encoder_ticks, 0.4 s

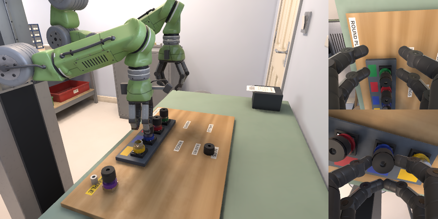R joints -25 -15 84 38 129 136 -131, 468 -13 79, 0 0 -100, 27 -96 0, 25, tips 18 -20 146, 18 21 146, -18 6 142, -18 -6 142. L joints 2 -19 89 47 72 -162 -114, 483 216 142, 0 0 -100, 100 -7 0, 41, tips 19 28 146, 18 -29 147, -18 -28 147, -18 28 147. Torso joints 732. Base. Camera 729 -501 374, -33 85 -40, 94 35 -2
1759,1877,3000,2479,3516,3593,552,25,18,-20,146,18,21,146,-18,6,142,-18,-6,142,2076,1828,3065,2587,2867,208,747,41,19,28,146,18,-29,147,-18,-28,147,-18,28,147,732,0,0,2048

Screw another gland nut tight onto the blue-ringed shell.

1739,1939,2878,2580,3460,3667,1108,10,18,-3,140,18,-3,137,-18,-3,138,-18,2,138,2076,1829,3064,2586,2867,209,747,41,19,29,147,18,-29,147,-18,-27,147,-18,28,146,732,0,0,2048
